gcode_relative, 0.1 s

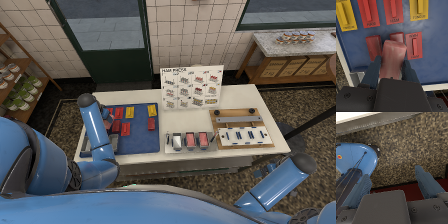R 317 -444 982, 0 0 -100, 23 -97 0, 94. L 446 452 1009, 14 3 -99, -5 -100 -4, 45. Base. Camera 100 13 1744, 54 10 -84, 19 -98 0

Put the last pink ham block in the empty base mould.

T2 G91 G1 X5.6 Y-23.9 Z1.3 A-0.4 B0.7 C0.5 S34.3
